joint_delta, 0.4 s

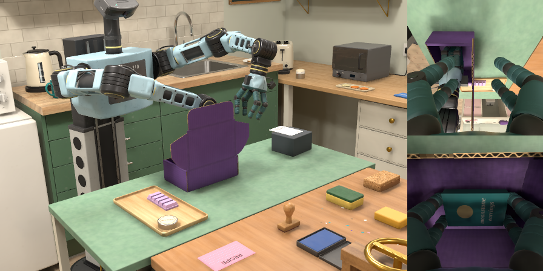R joints 100 5 -117 76 -73 68 169, 488 12 39, -1 0 -100, 23 97 -1, 79, tips 19 -47 131, 19 48 131, -19 48 131, -19 -47 131. L joints 113 21 -117 53 -42 84 12, 590 122 220, -8 -33 -94, 97 -23 0, 50, tips 19 33 131, 19 -33 131, -19 -33 131, -19 33 131. Torso joints 646. Base. Camera 1486 -1147 653, -62 72 -31, 76 65 -4

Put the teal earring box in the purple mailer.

R479493488490487481501485t500511500i500483500m500483500r500517500 L500501500500500500500501t500500500i500501500m500501500r500500500 B500500500
